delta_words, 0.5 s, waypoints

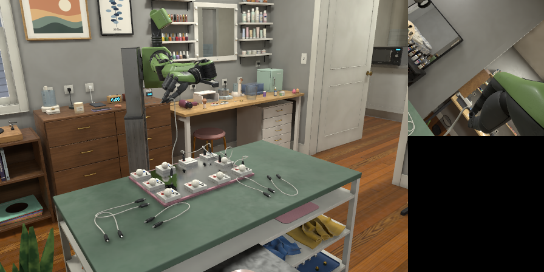R -145 217 1203, -61 75 -27, -46 -61 -65, 1, tips 13 34 125, 16 56 127, 6 45 65, -10 42 59. Base. Camera 1415, -1 29 96, 100 2 0

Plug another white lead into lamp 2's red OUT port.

R right 140 down 133 away 42 tipnear 9 ccw 5 tipright 29 close 1t501511497i502489496m500500500r500500500 B500500500
